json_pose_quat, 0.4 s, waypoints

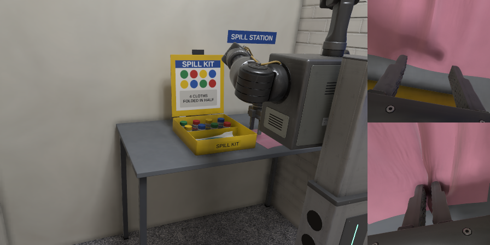R 520 -263 814, 0 0 -100, 100 4 0, 10. L 508 -74 848, 0 0 -100, -100 -4 0, 60. Base. Camera -639 727 1340, 89 -31 -33, -31 -95 4
{"right": {"position": [0.520, -0.263, 0.814], "rotation": [0.001, 0.692, 0.722, -0.001], "gripper": 0.010}, "left": {"position": [0.508, -0.074, 0.848], "rotation": [0.000, 0.720, -0.694, 0.002], "gripper": 0.060}, "base": [0.000, 0.000, 0.000]}

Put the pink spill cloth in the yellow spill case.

{"right": {"position": [0.520, -0.263, 0.811], "rotation": [0.001, 0.693, 0.721, 0.000], "gripper": 0.007}, "left": {"position": [0.509, -0.075, 0.838]}}
